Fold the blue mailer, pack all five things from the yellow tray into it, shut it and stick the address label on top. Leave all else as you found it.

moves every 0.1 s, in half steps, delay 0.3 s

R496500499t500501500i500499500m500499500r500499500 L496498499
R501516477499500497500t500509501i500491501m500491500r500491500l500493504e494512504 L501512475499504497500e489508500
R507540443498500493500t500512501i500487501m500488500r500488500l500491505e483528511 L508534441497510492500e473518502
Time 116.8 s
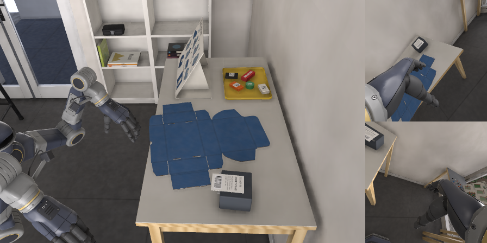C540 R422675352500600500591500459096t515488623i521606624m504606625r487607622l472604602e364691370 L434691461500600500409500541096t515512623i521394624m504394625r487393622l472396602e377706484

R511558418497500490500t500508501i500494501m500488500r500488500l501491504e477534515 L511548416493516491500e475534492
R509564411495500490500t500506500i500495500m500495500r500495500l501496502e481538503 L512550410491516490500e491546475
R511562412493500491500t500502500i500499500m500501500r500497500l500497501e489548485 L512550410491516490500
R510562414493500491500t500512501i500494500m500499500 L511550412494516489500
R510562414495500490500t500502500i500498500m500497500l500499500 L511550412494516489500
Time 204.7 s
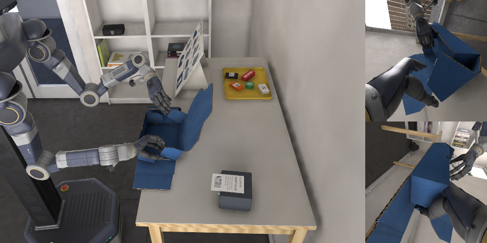C540 R468731474587550497506497600023t515527625i521564625m504565625r487565622l472567609e351724456 L474713531566573484511512599096t515512623i521397625m504394625r487393622l472397603e380713558

L435462509479506522500
L424458509476506525500
L427464503474504525500e491506494
L432476484472500523500
L435488465471496521500
L439500452471492519500
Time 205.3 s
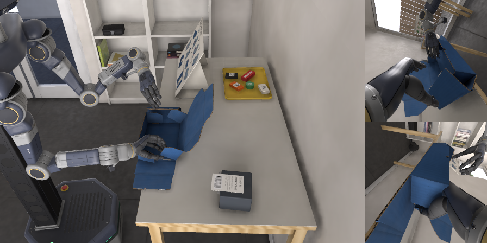C540 R468731474587550497506497600023t515527625i521564625m504565625r487565622l472567609e351724456 L461706532554578470512528595096t515512623i521397625m504394625r487393622l472397603e379713559

L444506445473490517500
L456520449478492512500
L472536458485496509500
L486550468493498505500
L497556472
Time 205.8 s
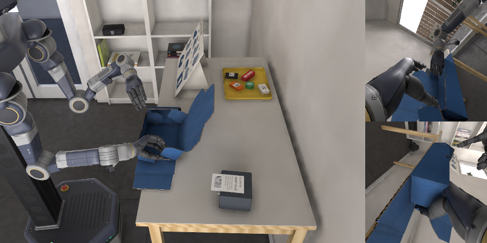C540 R468731474587550497506497600023t515527625i521564625m504565625r487565622l472567609e351724456 L444705520543577453499553585096t515512623i521397625m504394625r487393622l472397603e366719555

R504498499501500504500 L509544482
R510492498500500512500 L517524491500500498500
R517484495502502520500 L513508496
R523476494503504528500
R523472492502506534500e588482527
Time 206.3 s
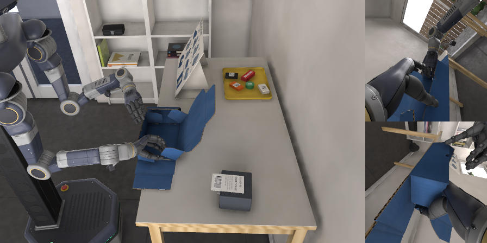C540 R468731474585553497506497600023t515527625i521564625m504565625r487565622l472567609e352724457 L443717512541576449496557582096t515512623i521397625m504394625r487393622l472397603e355722555

R521474492502506534500t499500500e586478526
R511484496502504520500
hold
hold
R498498500500500500500
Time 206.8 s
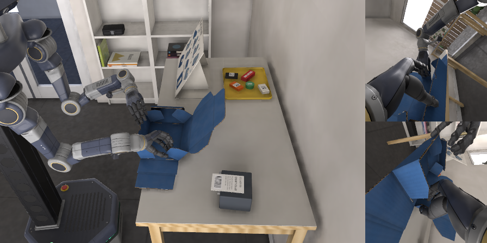C540 R474726472568573495511497599023t515527625i521564625m504565625r487565622l472567609e371720462 L445718512542576449496557582096t515512623i521397625m504394625r487393622l472397603e356722555

hold
hold
hold
L498500502
L496498503
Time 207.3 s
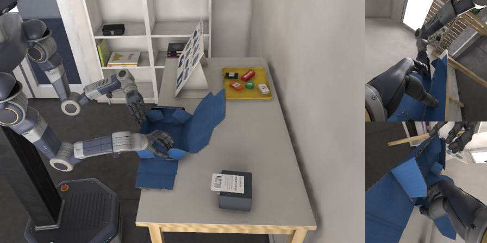C540 R474726471567574495511497599023t515527625i521564625m504565625r487565622l472567609e373720463 L445718512542576449496557582096t515512623i521397625m504394625r487393622l472397603e356722555

hold
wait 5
Rt500502500m500499500r500499500l501498500
Rt500506500i500496500m500495500r500495500l501494500
Rt500506500
Rt500506500i500495500m500495500r500495500l500494500
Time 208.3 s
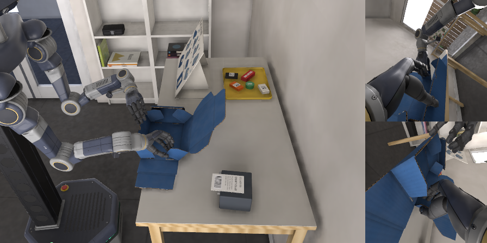C540 R474726472567574495511497599023t515527625i521564625m504565625r487565622l472567609e373720463 L445718512542575449496557582096t515512623i521396625m504394625r487393622l472397603e356722555

Rt500506500i500495500m500495500r500495500l500494500
Rt500506500i500495500m500495500r500495500l500494500
Rt500506500i500495500m500495500r500495500l500494500
Rt500506499i500495500m500495500r500495500
Rt500506499i500495500m500495500r500496500
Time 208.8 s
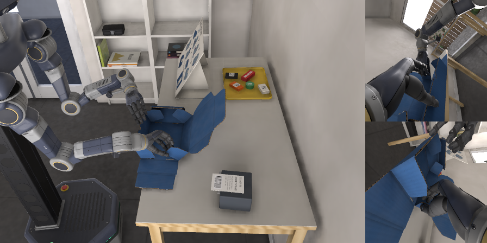C540 R474726471567574495511497599010t515534625i521559625m504559625r487559622l473558610e373720463 L445718512542575449496557582096t515512623i521396625m504394625r487393622l472397603e356722555

Rt502515494i500493497m500497498r501497499l500498500
Rt504529487i499488494m501494496r501495498
Rt505537480i499484491m501492495r501494497
Rt505534481i499483491m501491495
Rt504533482i500480490m500490495
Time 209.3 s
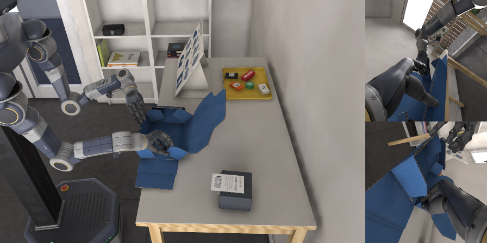C540 R474726472567574495511497599000t515539625i521552626m504553626r487553622l472552610e373720463 L445718512542575449496557582096t515512623i521396625m504394625r487393622l472397603e356722555

Ri500478489r500498499
Rt502531483i499477489
R496498501500500498500
R490504500498500490500
R482512501497500480500
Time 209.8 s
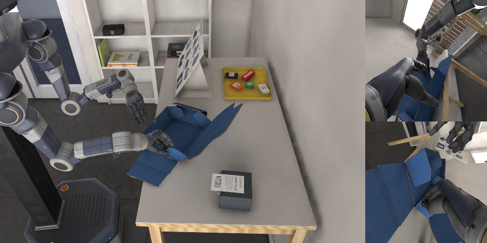C540 R474726472567574495511497599000t516543623i520556626m503552625r488550620l472551610e373720463 L445718512542575449496557582096t515512623i521396625m504394625r487393622l472397603e356722555

R476516504497498474500
R477518506499496472500
R479520510499494472500
R482522511497492472500
R487520508498494480500
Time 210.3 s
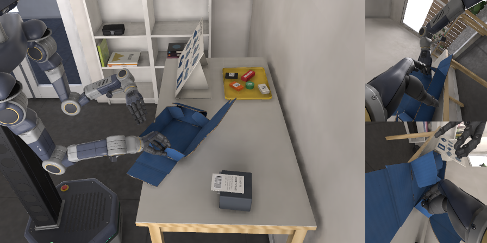C540 R471728472576565494510497599000t516543623i521555626m503552625r487550621l472551610e364722461 L445718512542575449496557582096t515512623i521396625m504394625r487393622l472397603e356722555

hold
Rt501531483
hold
R498504500
hold
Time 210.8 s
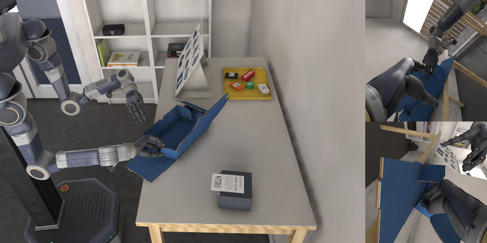C540 R468731474587549498505496600000t516543623i521555626m503552625r487550621l472551610e352724457 L444718512542575449496557582096t515512623i521396625m504394625r487393622l472397603e356722555

hold
hold
hold
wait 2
Rt500531484i498477489m502490495
hold
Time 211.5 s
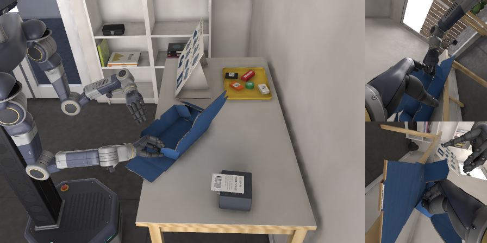C540 R468731474587549497505496600000t516543623i521555625m503552625r487551621l472551610e351724457 L444718512542575449496557582096t515512623i521396625m504394625r487393622l472397603e356722555

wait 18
Ri498477488m500491495r501499500
hold
hold
hold
hold
hold
hold
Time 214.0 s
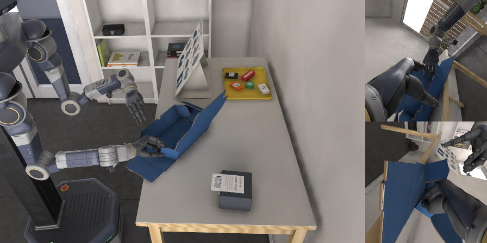C540 R468731474587549497505496600000t515542624i520554625m504552625r488551621l472551610e351724456 L444718512542575449496557582096t515512623i521396625m504394625r487393622l472397603e356722555

hold
Rt499530484i499476488
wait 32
Rt499529485i499475487
hold
hold
hold
hold
hold
hold
hold
hold
hold
hold
hold
hold
hold
hold
hold
hold
hold
hold
hold
hold
Rt498515494i500487494m500496498r500499500 L494460509500498502500t500487501i500508500m500509500r500509500l500507503
Rt501500500i500499500m500499500r500499500 L489424520499496504500t500483501i500512500m500512500r500512500l500510505
Rt500499500i500502500m500501500r500502500l500502500 L502436524500490512500t500485501i500512500m500512500r500512500l500511505
Rt500498500i499503500m500503500r500503500l500503500 L521468525502484522500t500487500i500512500m500512500r500512500l500512502
Rt499497500i499504500m500504500r500505500l500505500 L535490524501480526500t500486500i500513500m500512500r500512500l500512501
R502498500t499492500i500507500m500508500r500508500l500510500 L539500526499476529500t500487500i500512500m500512500r500512500l500511500
R502494500503502506500t499487500i500510500m500512500r500512500l500514500 L539502526501476530500t500490500i500512500m499512500r500512500l500504500
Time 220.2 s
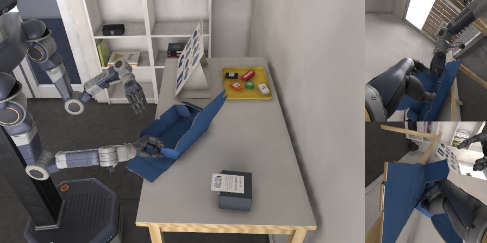C540 R468731474587549497505496600001t516539624i521556626m504554625r488552621l472552610e351724457 L445706517539578452488556582072t515495624i521409625m504407625r487407622l473409609e360721554

R506490497506506513500t500490500i501508500r500512500l500509500 L539500526501476530500t500498500i500505500m499510500r500510500l500505500
R511484496512510522500t500494500l500508500 L539502526501476528500t500498500i500504500m500505500r500505500
R517480495517512527500 L539502526501476528500m501500500r500503500
R517480495519512529500r499501500 L539502526501476530500t500488498i500507499m500502499
R517482493518512531500 L539502526501476528500t500497500i500502500m500501500
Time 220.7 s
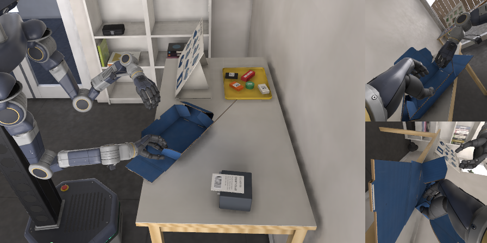C540 R469731473583555497508493599025t515527624i521567626m504567625r488566621l472566610e354724457 L455707524525588459455548575040t515481624i521426625m504425625r487425622l473423609e371717554

R519480493518514531500 L539504524501476526500t501489498i500506499m500505499
R517480493517514529500 L532510523498478523500t500505501i501497501m500501501
R510488496511508518500 L517532515493484507500
L501552506486492490500t499507501
L490558500485498482500i500499500
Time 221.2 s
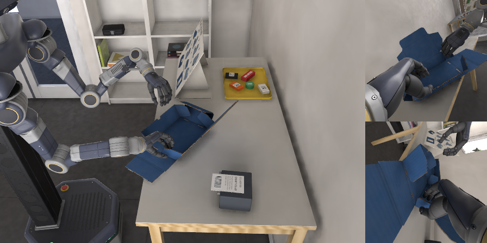C540 R474726472564577499524481595027t515526624i521568626m504567625r487568621l472570610e369721462 L466708531509592463429532562026t516472623i521432625m504429625r487427622l473425609e381712554

L489552498487500482500
L497538496492500489500
L503526495
L507518493
L505516493
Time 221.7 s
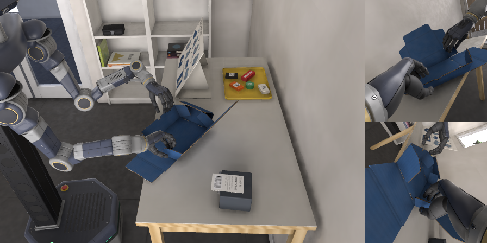C540 R474726472559580500527479594027t515526624i521568626m504567625r487568621l472570610e373720463 L467721532518587453429544554036t515478624i521428626m504428626r487427622l473425609e372717554

L505516495
L503516495
L501508496
L500502498
hold
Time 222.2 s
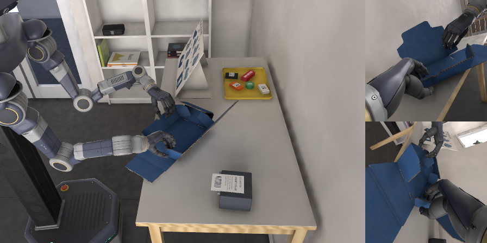C540 R475726472560580500527479594027t515526624i521568626m504567625r487568621l472570610e373720463 L469727530519586453429545554036t515479624i521428626m504428626r487427622l473425609e371717554

hold
Rt500505500i500494500m500497501r500496500l500495500 Lt500496500i500505500m500505500r500504500l500504500
Rm500496501 Lt500495500i500506500m500506500r500505500l500505500
Rt500505500i500493500m500495500r500496500l500494499 Lt500495500i500506500m500506500r500505500l500505500
Rt500504500i500493500m500494500r500496500l500494499 Lt500496500i500506500m500506500r500505500l500505500
Rt500504500i500493500m500494500r500496500l500494500 Lt500496500i500506500m500506500r500505500l500505500
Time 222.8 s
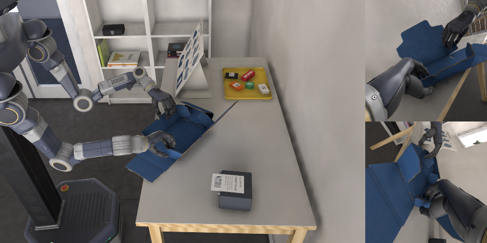C540 R475726472560580500527479594022t515528624i521565626m504566626r487566621l472568610e373720463 L469727530519586453429545554031t515477624i521430626m504430626r487429622l473427609e371717554

Rt500504500i500493500m500494500r500496500l500495500 Lt500496500i500506500m500506500r500505500l500505500
Rt500505500i500493499m500494499r500496500l501495500 Lt500496500i500506500m500506500r500505500l500505500
Rt500505500m500494499r500496500l501495500 Lt500496500i500506500m500506500r500505500l500505500
Rt500505500m500495500r500495500l500495500 Lt500496500i500506500m500506500r500505500l500505500
Rt500507498i500496499m500499500r500490500l500494500 Lt500495500i500507499m500506499r500505500l500505500
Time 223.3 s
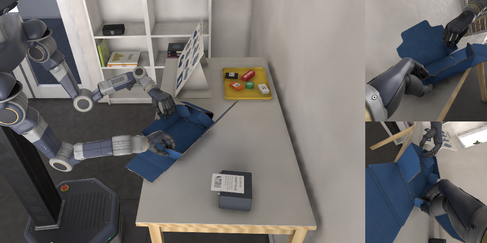C540 R475726472560580500527479594006t515535625i521555626m504557626r487560621l472559609e373720463 L469727530519586453429545554015t515470624i521440626m504440626r487437622l473435609e371717554

Rt502520491i499488495m500497497 Lt500495500m500505499r500505500l500505500
Rt504531484i498481491m501493495 Lt500495500r500505500l500505500
Rt505533482i498480490m501492495r502494497 Lt500494498i499503499r500508500l500508500
Rt504533483i498479490r502493497l500498500 Lt502481492i499510496m500505497r500507500l500507500
Rm500492496 Lt504470485i498516492m501509495r501505498
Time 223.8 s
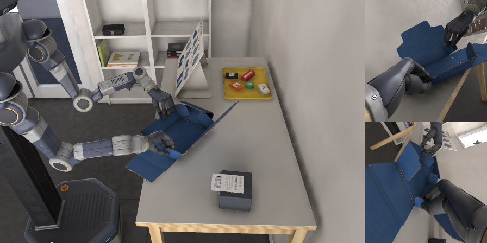C540 R475726472560580500527479594000t515539624i521551626m504552624r487551622l472551609e373720463 L469727530519586453429545554001t515464625i521448625m504448625r487445622l472443609e371717554

Rr501494497l500499500 Lt504466482i498518491m501510494r502507496l501503499
Lt504466482
Lm500509496r501505497
hold
hold
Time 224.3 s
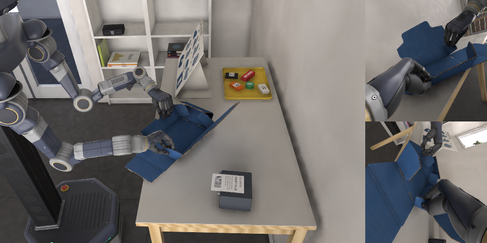C540 R475726472559580500527479594000t515539624i520551626m504552624r487551622l472549609e373720463 L469727530519586453429545554000t516462624i523450625m504449625r488450622l472450609e371717554

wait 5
Rm500493497
L498498500500496502500
R494502503496500499500 L495496495506494509500
R491504506493500497500 L490496490511490516500
R489506506491498495500 L487494484514488524500
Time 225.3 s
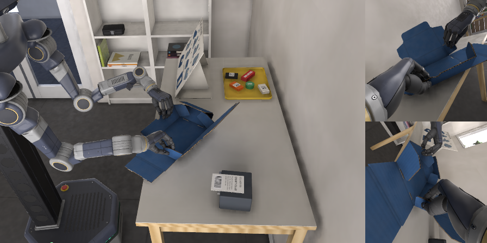C540 R475726472559580501527479594000t515539624i520551626m504552624r487551622l472549609e373720463 L469727530519586453429545554000t515462624i522450625m503449625r488449622l472450609e371717554

R487506506489498496500 L484494480517486527500e517490483
R487508506489500496500 L486492480519484529500
R487508508489500496500 L484494480519484529500
R485510507489496496500 L480496481515482526500m502510495
R487512504491494497500 L474496480510478521500
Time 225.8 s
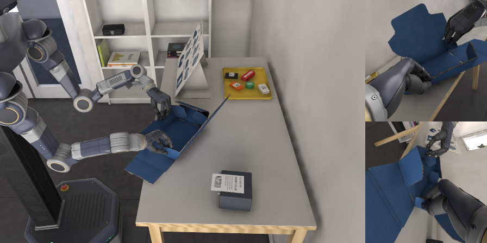C540 R473726473562578495525486596000t515539624i520551626m503552624r487551622l472549609e370721462 L466726527506594465418524551000t515462624i522451625m503449625r487449622l472450609e373716552

R489512504493494497500 L468498479507476517500
R488512502495494497500 L466498480505476517500
R488512502495492497500 L466500480505476517500
R488512502493492497500 L468500479505474515500
R490512500495492495500 L468498479504474511500
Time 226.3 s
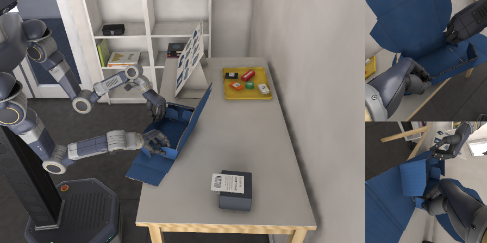C540 R470728474567574491520493598000t514539624i520551626m503551624r487551622l472549609e366722461 L459726522491596475407501537000t515462624i522451625m505450625r487449622l472450609e374715548

R489512498497490494500 L466498478504476510500
R491512495499490494500 L468500477502476510500
R491510495499490494500 L470500479501476508500
R491510495500492488500 L477500484501482506500
R493512497500494480500 L484500489501488504500
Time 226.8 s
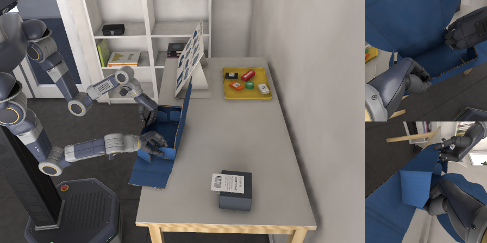C540 R468730474572569493512497599000t514539624i520551626m503551624r487551622l472549609e362722460 L450726515485596476402488515000t515462624i522451624m505450625r487449622l472450609e370717546

R496512499499496472500 L491500495
R496514501499498470500 L496500499i498515493m500509495
R496518501500500480500
hold
hold
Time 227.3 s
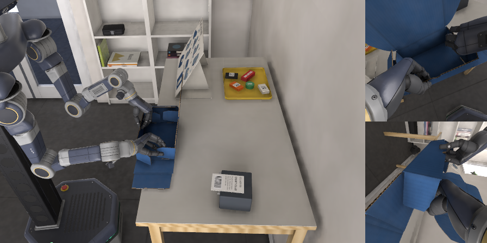C540 R468729474584554497505497600000t514539624i520551626m503552625r487552622l472549609e356723458 L445726512485596475401485504000t515463624i521451624m505450625r487449622l472450609e367718545

R500522502503498508500
R500520502504498522500
R500516502505500515500
R498512500
Rt506533482i499480490r501495498
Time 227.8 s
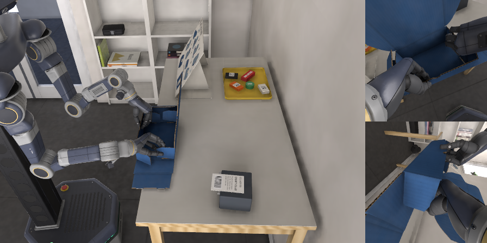C540 R468730474582558497505498600000t514539624i520551626m503552625r487551622l472549609e355723458 L445726512485596475401485504000t515463624i520451625m504450625r487449622l472450609e367718545

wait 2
Lt504474489i500512495m501507496r501504498
Lt501490497i500504498m500502499r500501499l500501500
Lt500501500i499499500m500499500r500499500l500499500
Lt500502500i499498500m500498500r500498500l499498500
Lt500503500i500497500m500497500r500497500l501498500
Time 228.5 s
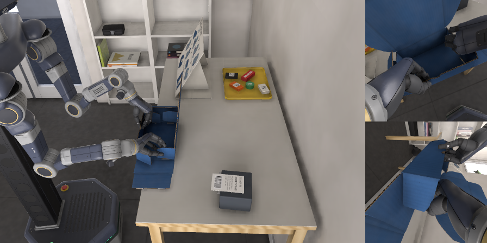C540 R468730474579561497505497600000t514539624i521551626m503552624r487551622l472549609e358723458 L445726512484596475401485504000t515463624i520451625m504450625r488449622l472450609e367718545

L498500498500498500500t500503500i500496500m500496500r500496500l501497500
Lt500510500i500484501m500488500r500490500l499483500
Lt500517500i500480501m500483500r500481500l500477500
Lt500523500i501478500m500475500r500478500l500474500
Lt500525500i501475500m500474500r500476501l500475498
